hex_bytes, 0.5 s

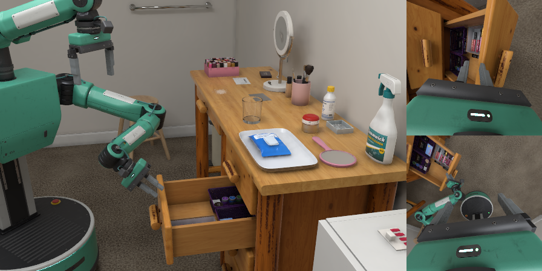R -309 296 1130, 0 100 0, -57 0 -82, 110. L -174 766 1289, 76 64 -8, -65 76 -7, 25. Camera 940, 0 39 92, 100 1 0

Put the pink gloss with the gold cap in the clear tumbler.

8017FF8008008008000007EC689AC93CA7AF6C2C4F
